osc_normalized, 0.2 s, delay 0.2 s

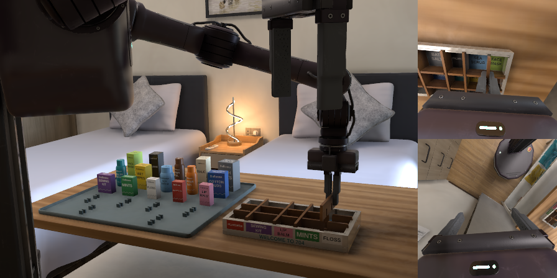R 290 -386 404, 0 0 -100, 0 100 0, 110. L 601 178 80, -3 -4 -100, 78 -62 0, 5. Base. Camera 105 -828 448, 19 96 -19, 98 -20 -4

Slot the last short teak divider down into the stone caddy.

[0.000, 0.000, 0.000, 0.000, 0.000, 0.000, -1.00, 0.002, 0.002, -0.028, 0.000, 0.000, 0.000, 1.00, 0.000, 0.000, 0.000]
